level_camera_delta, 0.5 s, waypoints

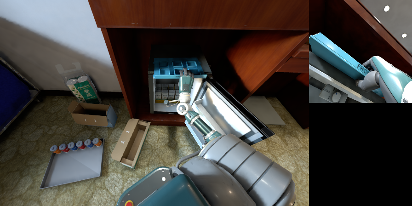R 162 415 551, 6 9 99, 0 -100 9, 11, tips 15 33 124, 21 56 125, 4 61 125, -12 54 122, -28 56 109. Base. Head -32 52. Camera 1032, 0 79 61, 100 0 0

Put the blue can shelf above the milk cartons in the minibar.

R500487498504497495489t504534484i499481492m500491496r500498500l500499499 B500500500 E501500
